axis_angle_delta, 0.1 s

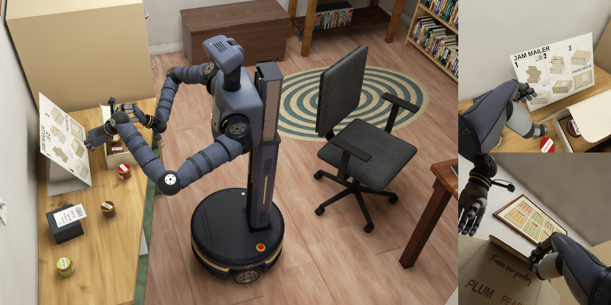R 545 -169 205, 99 9 8, -8 0 100, 0, tips 15 39 124, 21 53 125, 5 53 125, -13 52 122, -28 54 108. L 615 24 245, -3 -47 -88, -100 -4 5, 64, tips 15 -7 124, 21 -86 126, 4 -86 126, -12 -86 122, -28 -89 109. Base. Camera 411 1488 1513, -17 -70 -69, -98 22 1

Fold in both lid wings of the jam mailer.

right position: 0.2 -0.1 -0.3; rotation: 0.07 0.92 -0.39 0.6; thumb: 0.1 1.4 -0.5; index: -0.1 -0.7 -0.3; middle: 0.0 -0.6 -0.3; ring: 0.1 -0.3 -0.1; little: 0.0 0.0 0.0
left position: 0.0 0.1 0.0; gripper: 6.4; thumb: 0.0 0.0 0.0; index: 0.0 0.0 0.0; middle: 0.0 0.0 0.0; ring: 0.0 0.0 0.0; little: 0.0 0.0 0.0
